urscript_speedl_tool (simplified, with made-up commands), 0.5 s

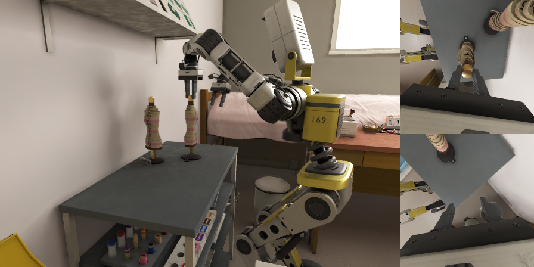R 94 153 1398, -25 94 -23, -69 0 72, 60. L -45 89 1159, 0 100 0, -81 0 59, 26. Base. Camera 391, 0 23 97, 100 0 0

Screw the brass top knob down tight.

right: speedl(in_tool([0.000, 0.000, 0.000, 0.00, 0.00, 0.00]), a=5)
right: rq_move(117)
left: speedl(in_tool([-0.001, -0.001, 0.000, 0.00, 0.00, 2.00]), a=5)
left: rq_move(207)
set_base([0.000, 0.000, 0.000])
